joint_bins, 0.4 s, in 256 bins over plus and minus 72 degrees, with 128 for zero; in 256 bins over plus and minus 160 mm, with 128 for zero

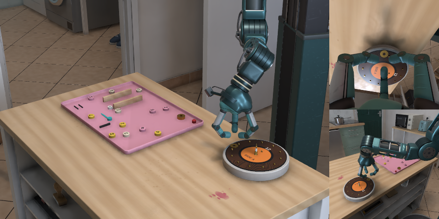R joints -75 17 85 -35 -82 -119, 248 398 65, 0 0 -100, -97 -22 0, 26, tips 0 -21 137, 18 10 137, -18 10 136. Torso joints 761. Base. Camera 684 1746 860, -15 -88 -45, -98 18 -2

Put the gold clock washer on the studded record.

128 128 118 127 136 134 44 128 128 128 128 128 128 128 128 128 128 128 128 128
